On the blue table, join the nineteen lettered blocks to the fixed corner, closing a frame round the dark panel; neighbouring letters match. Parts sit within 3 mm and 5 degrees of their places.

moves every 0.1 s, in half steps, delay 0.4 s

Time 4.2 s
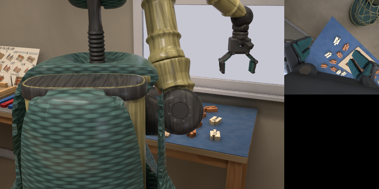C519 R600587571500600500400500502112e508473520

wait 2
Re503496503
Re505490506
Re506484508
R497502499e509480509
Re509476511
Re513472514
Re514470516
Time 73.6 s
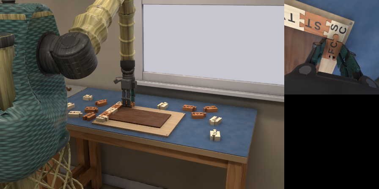C519 R479660675500600499539501592043e480496618

hold
R499500498500498500512
hold
R500500500
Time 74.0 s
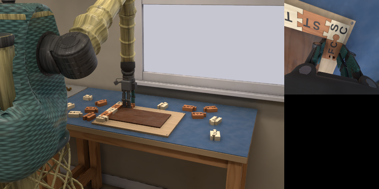C519 R479661675500600499539501592043e481497619

hold
hold
R498490501
R500474500
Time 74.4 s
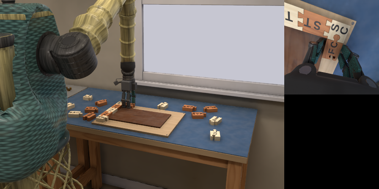C519 R479661675500600499539501592055e481497619

R491462500500498500500
R480458500500492500500
R460464503499482498500
R434474505499472498500e471480498
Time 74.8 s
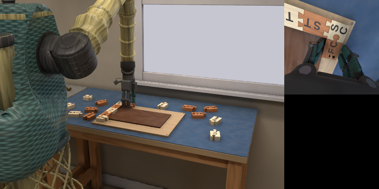C519 R479659675500600499539501592055e481495618

R412482509500462500500
R399488510500454500500
R392496509500452500500
R390498510498452501500
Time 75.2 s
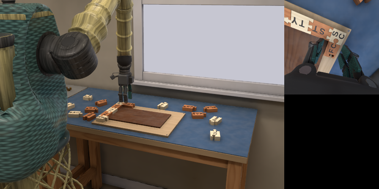C519 R470652675501600499526500596055e476489616

R389500511498450501500e462510513
R390500510501450502500e464510512
R390500510501452502500e460512514
R390498510501452502500e458514514
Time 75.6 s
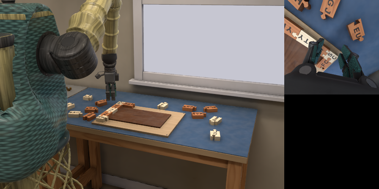C519 R448650677501600499491501600055e465489618

R390500510500452500500e458518514
R390500510500452500500
R392502509501452502500
R398506508501454502500
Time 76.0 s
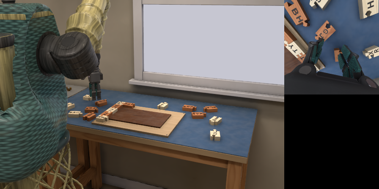C519 R424650679501600499456501590055e456491621

R414514508501460502500e471534518
R428524506500468500500e476540520
R450530505500478500500e479536516
R469530503501486502500e482530513
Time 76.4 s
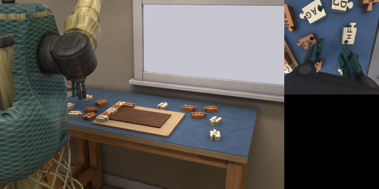C519 R401651681501600500427501568055e446496624

R485524500
R496514500500498500500
R500506500
hold
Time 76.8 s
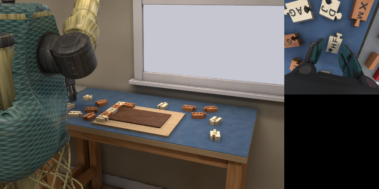C519 R389657682501600499415501553055e441504628

hold
R499500498
R500508500
R501516502
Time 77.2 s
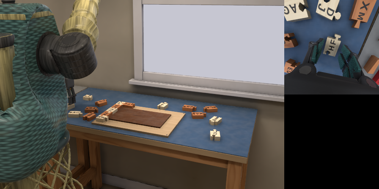C519 R388659682501600499415501553055e440506629

R501522502e515522509
R502524499e525528511
R502518499e517520508
R500508500501500502460
R499502498500500500460
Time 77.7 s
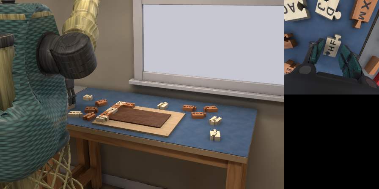C519 R388661682501600499415501553055e441509630

R499502498500500500460
R500500500500500500460
R500498500500500500490
R500484500500500500490
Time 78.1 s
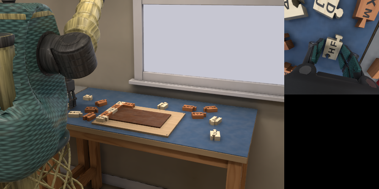C519 R388664682500600499415500553050e443512631

R502466499500500500490
R513452499500504500500
R526448495500510500500
R550456493500520500500e535456480
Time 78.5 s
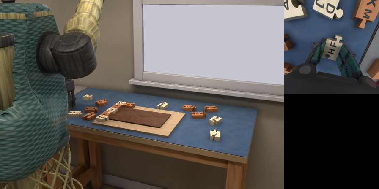C519 R389664682500600499415501552043e444511631

R573468491500530500500e546460480
R593482487500536500500e548466481
R607490485498540501500
R609496484498544501500
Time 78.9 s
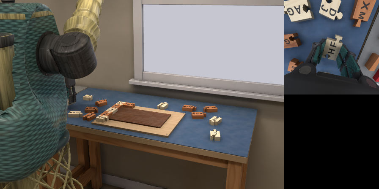C519 R393654682500600500418500557043e448501627

R609498484499544498500
R609500484499542498500e545480482
R610498486500542500500e555484482
R612500485500544500500e553486481
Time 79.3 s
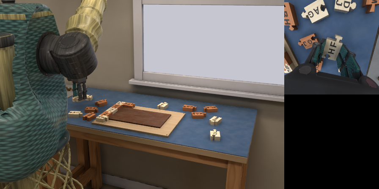C519 R414650679500600500437500578043e459494622

R611500483499544498500e548488481
R609500484499544498500
R608498487499542498500
R610500486500542500500
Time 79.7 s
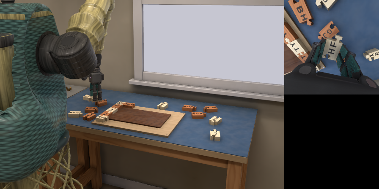C519 R438650676500600500466500594043e470490618

R611500483500544500500e554496478
R605502484499542498500e552500479
R599504486499538498500e545502482
R583508489499532498500e534506489
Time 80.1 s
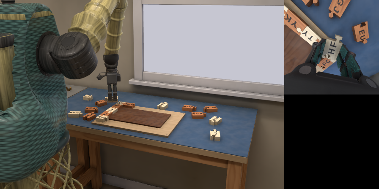C519 R462650673500600499498501600043e481488614

R564510491500526500500
R543512494500518500500
R524512496501508497500
R510510498501504497500
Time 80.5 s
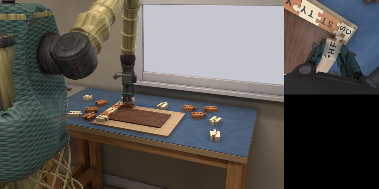C519 R484651670500600499528501596043e492489610

R500504500
R498500501
hold
hold
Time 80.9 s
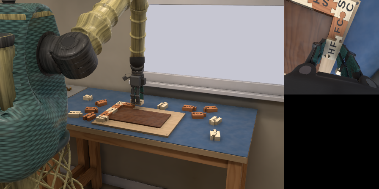C519 R493654669500600500539500592043e494491610

hold
hold
hold
hold
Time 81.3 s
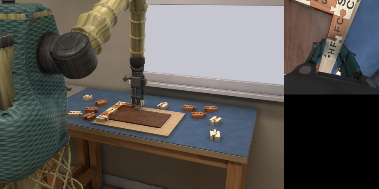C519 R493654669500600500539500592043e494491610

R500502500
R500504500
R500506500
R499508498
R499506498
R498504501
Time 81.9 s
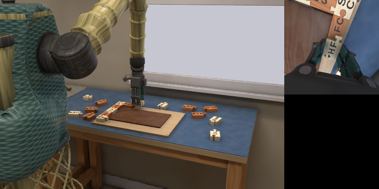C519 R493655669500600500539500592043e494491610

R499502503
R500504500
R500504500
R499508498
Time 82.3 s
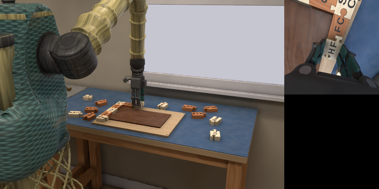C519 R493656669500600500539500592043e494492611

R500510500
R500510500
R498510501
R498510501
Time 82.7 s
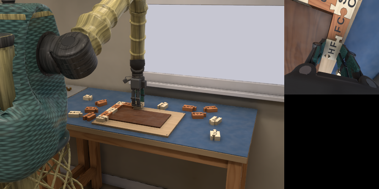C519 R493657669500600500539500592043e494493611

R500510500
R500508500
hold
hold
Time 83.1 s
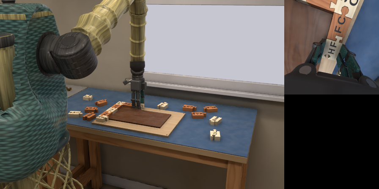C519 R493660669500600500539500592043e494495613

R499500498500500500512
hold
hold
R498500501
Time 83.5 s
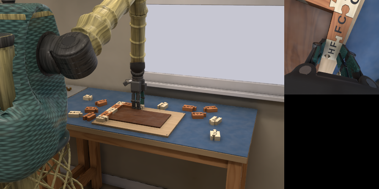C519 R493661669500600500539500592043e494496613

R498498501
R500486500
R499472498500498500500
R489462496500492500500
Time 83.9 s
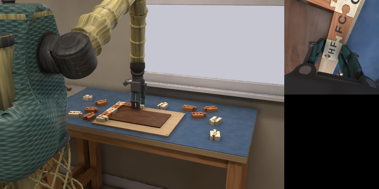C519 R493661669500600500539500592055e494496613

R474462492500486500500e496468482
R452470480498472501500e487470486
R430478470498456501500e474470492
R408486462499442498500e464472499
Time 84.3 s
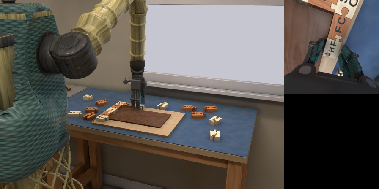C519 R492656669500600500537500593055e493492611

R395492457500434500500e456476504
R390496455500432500500e450480507
R390498455500432500500e447484509
R390498455498432501500
